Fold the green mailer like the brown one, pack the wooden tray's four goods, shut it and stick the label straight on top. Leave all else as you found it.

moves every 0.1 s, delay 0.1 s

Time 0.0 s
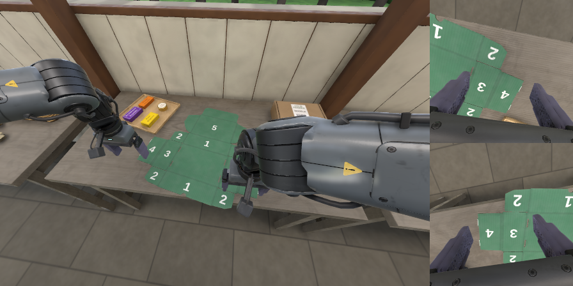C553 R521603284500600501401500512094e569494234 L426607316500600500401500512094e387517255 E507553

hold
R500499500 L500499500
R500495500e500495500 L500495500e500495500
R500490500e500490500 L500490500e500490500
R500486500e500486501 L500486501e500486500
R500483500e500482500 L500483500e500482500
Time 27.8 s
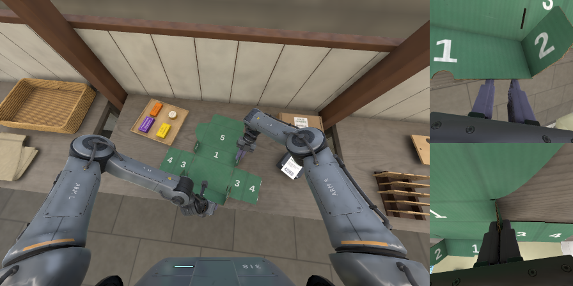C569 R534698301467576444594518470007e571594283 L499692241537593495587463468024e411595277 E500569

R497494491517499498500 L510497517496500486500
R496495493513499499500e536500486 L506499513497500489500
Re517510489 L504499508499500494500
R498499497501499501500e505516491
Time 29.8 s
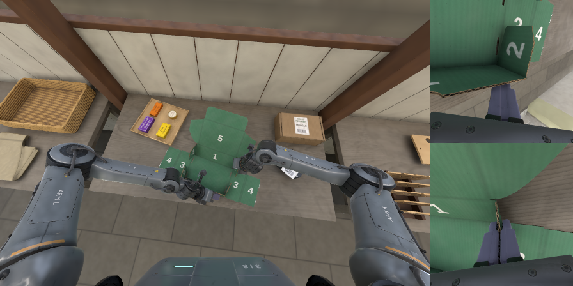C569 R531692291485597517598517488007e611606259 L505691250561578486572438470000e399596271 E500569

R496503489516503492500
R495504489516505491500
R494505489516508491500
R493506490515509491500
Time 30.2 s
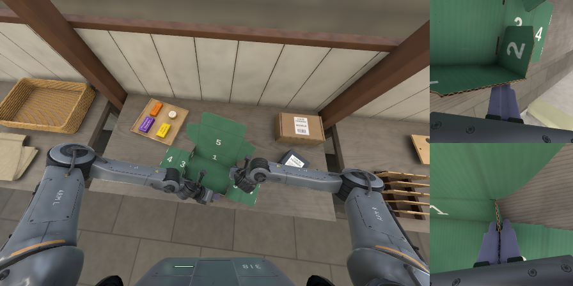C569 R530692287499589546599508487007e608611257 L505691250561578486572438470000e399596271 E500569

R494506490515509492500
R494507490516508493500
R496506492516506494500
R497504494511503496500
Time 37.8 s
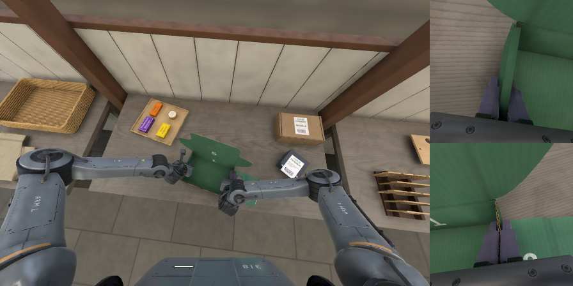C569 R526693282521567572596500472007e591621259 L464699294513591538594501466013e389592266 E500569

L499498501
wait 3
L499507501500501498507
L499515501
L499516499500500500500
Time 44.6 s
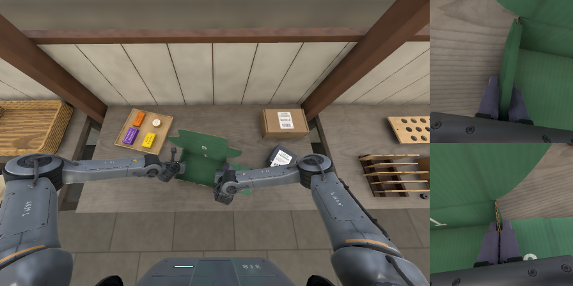C569 R515693293510566574599500486007e581614270 L452702296508592539598500480014e383591261 E500569

R484504495502496500500 L482501484501496500500 B507498477
R484504495502496500500 L482501484501496500500 B507498477
R484504495502496499500 L482501483501496500500 B507497477
R484504495502496499500 L483501483501496500500 B507497477
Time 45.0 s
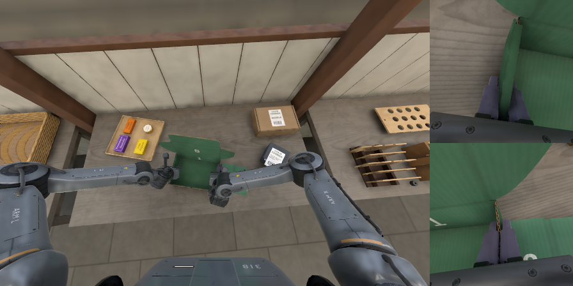C569 R507693291505566575600500493007e575614271 L444702289505592540599500487014e377590255 E500569

R485504495502496500500 L484501483501496500500 B507498477
R486504495502497500500 L485501483501496500500 B507498477
R486504495502497500500 L485501484500496500500 B506498478
R487504495502497500500 L486502484500496500500 B506498479
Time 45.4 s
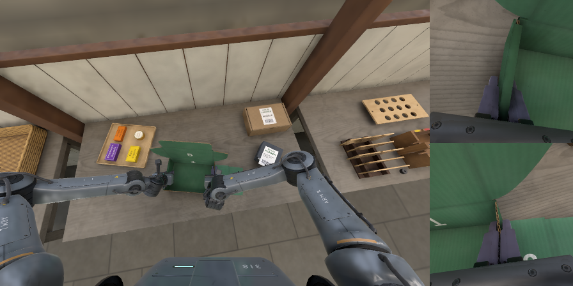C569 R500693288500566575600500500007e569614272 L437702281502592540600500494014e372588248 E500569

R488504495502497500500 L487501485501497500500e493496491 B506498480
R489504495502497500500 L488502485501497500500e493497490 B506498481
R490504495502497500500 L489502486501497500500e493498489 B505498482
R491504496502498500500 L490502487501497500500 B504498483
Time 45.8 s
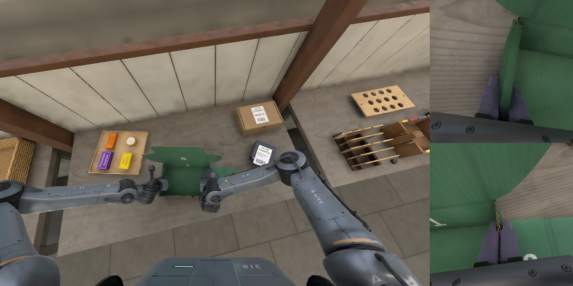C569 R494693285495566575600500506007e564614272 L431702275500592540600500499014e368587244 E500569

R493504496502498500500 L492502489500498500500 B504499485
R494504497502498500500 L494502490500498500500 B504499487
R495504497 L494502491501498500500 B504499489
R496504498502499500500 L495502492 B503499491
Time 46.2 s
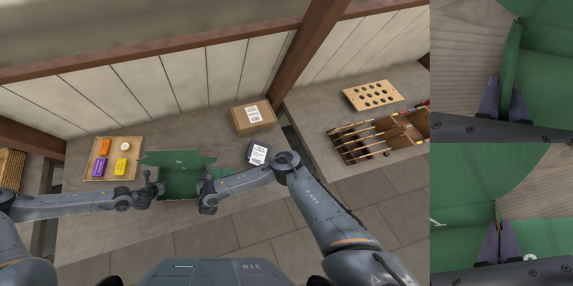C569 R488693282491566574599500511007e560613272 L426702269498592540600500504014e366586239 E500569

R498504499 L497502494501499500500 B502499493
R499504500502500500500 L498502496 B501499495
B501500497
L501502499501500500500
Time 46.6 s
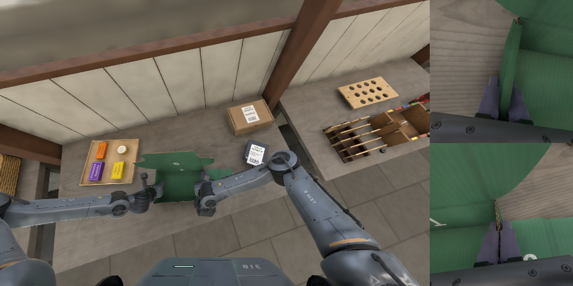C569 R486693281490566574599500513007e558613272 L424702267497592540600500507014e364585236 E500569

hold
hold
R501500500500500500513 L501500499500500500500
hold
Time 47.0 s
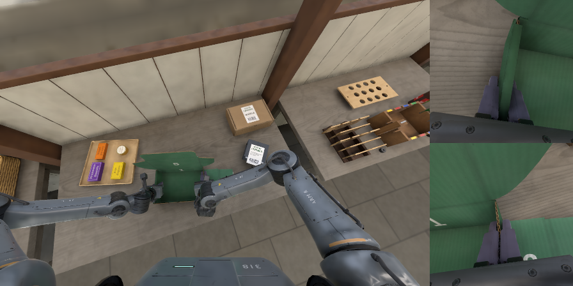C569 R486693281490566574599500514007e558613272 L424702266497592540600500507014e364585236 E500569

hold
hold
hold
hold
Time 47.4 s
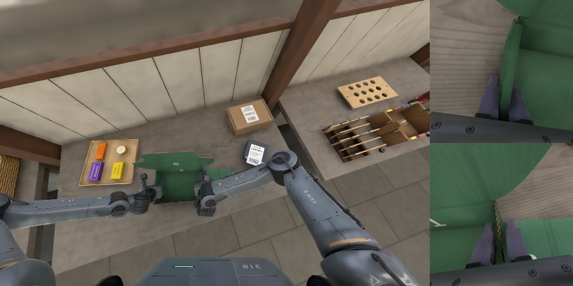C569 R486693281490567574599500514020e558613272 L424702266497592540600500507014e364585236 E500569

R499492496496500501500
R498475489489499503500 L500500501
R500465487485498506497e550523476
R510473491484496509500e553502491
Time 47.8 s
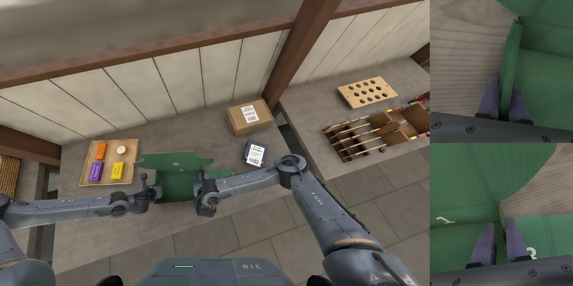C569 R486686278487574566599505514020e565616270 L424702266497592540600500507014e364585236 E500569

R520486494483493512500e551464517
R526495496483492514497e555441527
R529501496483492514493e560445513
R532504496483491513500e560458495
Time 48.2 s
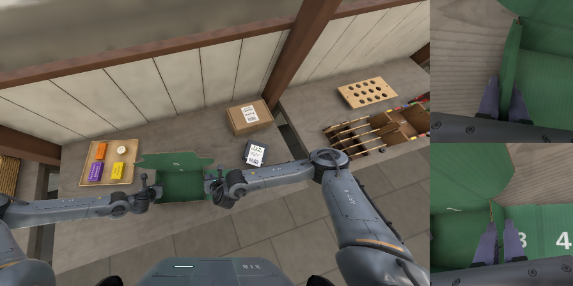C569 R493681275471583547595523519013e588607272 L424702266498592540600500507014e364585236 E500569

R535505497483492509500e551469486
R535510497485495497500e524479496
R533515497488498485500e492486512
R532516499490500479500e475490520
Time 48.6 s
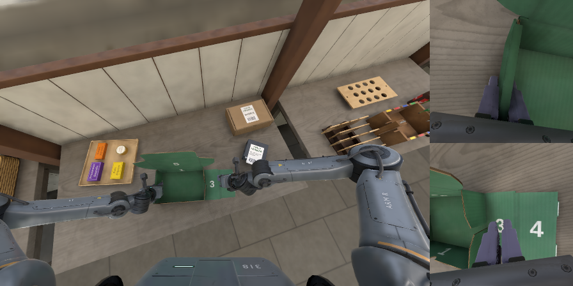C569 R510684274462590520592534520009e607593270 L425702266498592540600500507014e364585236 E500569

R534516500490500477491e469492521
R534515500491500476500e466494520
R533516500491500476500e464498517
R529523501493501479500e466506511
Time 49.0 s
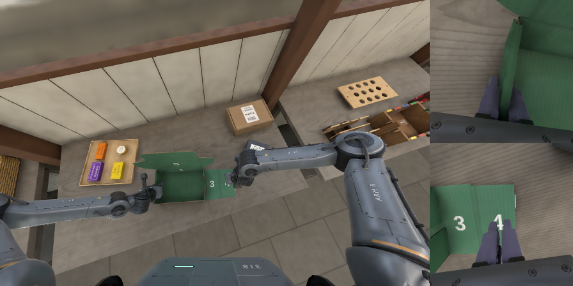C569 R524691273494600507598505518007e596589278 L424702266497592540600500507014e364585236 E500569

R524530500494501483500
R514522499496500490500
hold
hold
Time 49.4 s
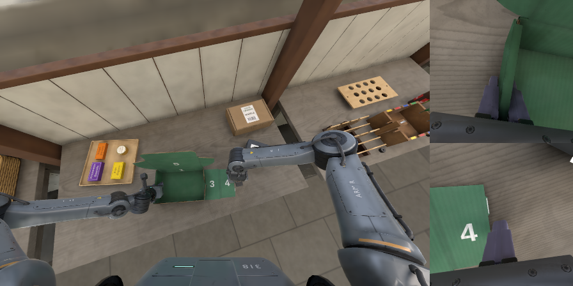C569 R532701273514599499598486517000e585593281 L424702266497592540600500507014e364585236 E500569

R500500500
hold
hold
hold
R500500501
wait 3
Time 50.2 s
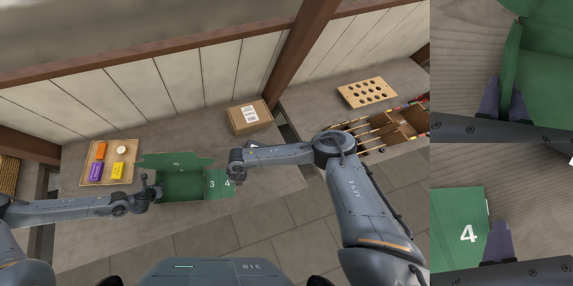C569 R532701274514599499597486518000e584593281 L424702266497592540600500507014e364585236 E500569

R501512499
R501521497
R495515497
R489503499502500500500
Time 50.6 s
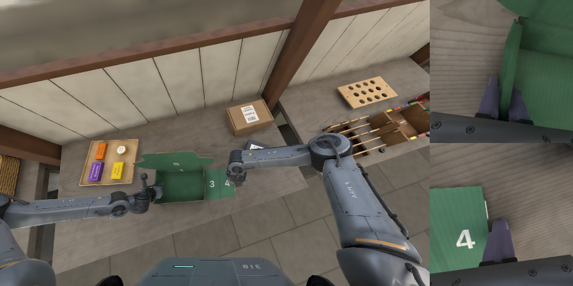C569 R533706273515599499597486518000e583596280 L424702266497592540600500507014e364585236 E500569

R488499499508499500500
R490494499514497500500
R496489499518496499500
R497488500519497500500
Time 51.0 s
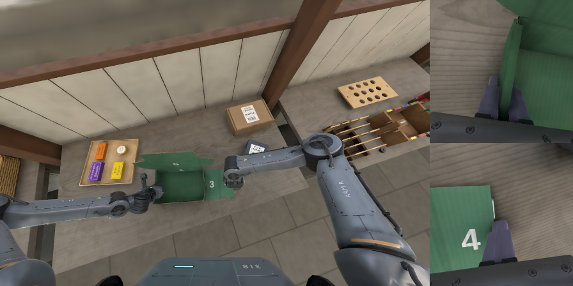C569 R530704273516598514597482518000e579597280 L424702266497592540600500507014e364585236 E500569

R495489500518499503500
R494489500516501506500
R493487498511506509500e502500500
R492485496506510512520
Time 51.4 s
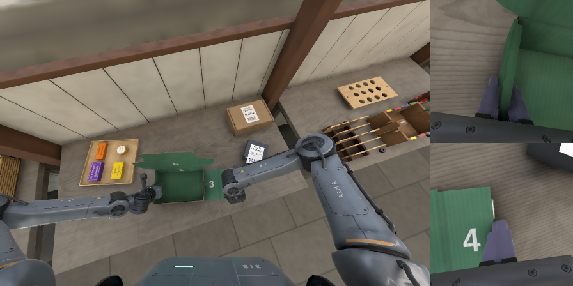C569 R529700273513592536597481514000e576599280 L424702266497592540600500507014e364585236 E500569

R490483496503509515500
R487482497501507517540
R485479498500504519540
R481477498500501520540
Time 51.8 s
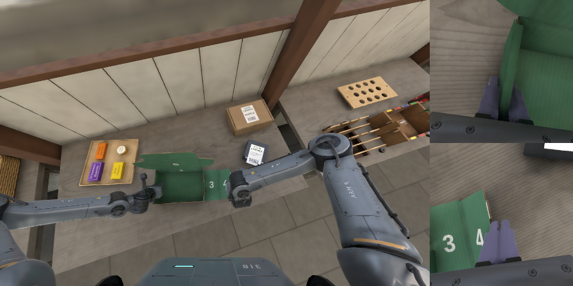C569 R524692271497591541600504499011e584596280 L424702266497592540600500506014e364585236 E500569

R477475498500498520540
R473474498500496519540e530480493
R469478499500496518540e528498487
R465484498500496516527e519513485
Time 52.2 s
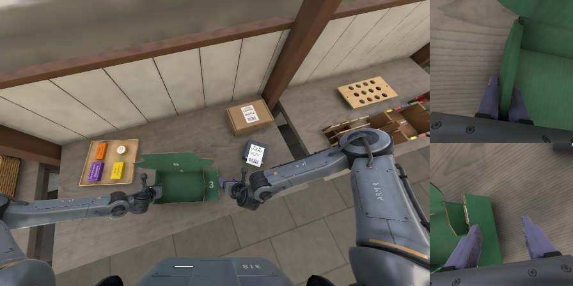C569 R515682270470587540595531502070e599585278 L424702266497592540600500506014e364585236 E500569

R463491499500496510500e500520492
R462498498500497503500e479520504
R463507498500498498500
R465515497500499494490
